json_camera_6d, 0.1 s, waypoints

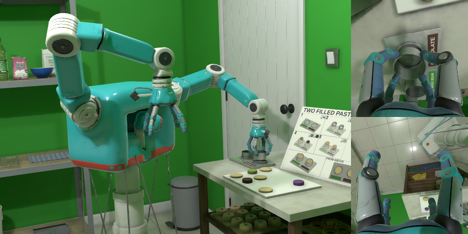R -33 35 1346, 5 99 15, 54 -15 83, 126, tips 0 -73 123, 72 0 123, 0 72 123, -72 0 123. L 389 163 2007, 6 99 15, -54 15 -83, 56, tips 0 35 123, 34 0 123, 0 -34 123, -34 0 123. Base. Camera 531, -5 -99 -14
{"right": {"position": [-0.033, 0.035, 1.346], "rotation": [-0.841, -0.037, 0.539, 0.538, -0.150, 0.830], "gripper": 0.126, "thumb": [0.000, -0.073, 0.123], "index": [0.072, 0.000, 0.123], "middle": [0.000, 0.072, 0.123], "ring": [-0.072, 0.000, 0.123]}, "left": {"position": [0.389, 0.163, 2.007], "rotation": [0.841, 0.032, -0.541, -0.538, 0.155, -0.828], "gripper": 0.056, "thumb": [0.000, 0.035, 0.123], "index": [0.034, 0.000, 0.123], "middle": [0.000, -0.034, 0.123], "ring": [-0.034, 0.000, 0.123]}, "base": [0.000, 0.000, 0.000]}

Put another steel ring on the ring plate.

{"right": {"position": [-0.033, 0.035, 1.346], "rotation": [-0.841, -0.037, 0.539, 0.538, -0.149, 0.830], "gripper": 0.126, "thumb": [0.000, -0.073, 0.123], "index": [0.072, 0.000, 0.123], "middle": [0.000, 0.072, 0.123], "ring": [-0.072, 0.000, 0.123]}, "left": {"position": [0.389, 0.170, 2.008], "rotation": [0.842, 0.037, -0.538, -0.537, 0.149, -0.830], "gripper": 0.042, "thumb": [0.000, 0.032, 0.122], "index": [0.028, 0.000, 0.122], "middle": [0.000, -0.029, 0.122], "ring": [-0.028, 0.000, 0.121]}, "base": [0.000, 0.000, 0.000]}
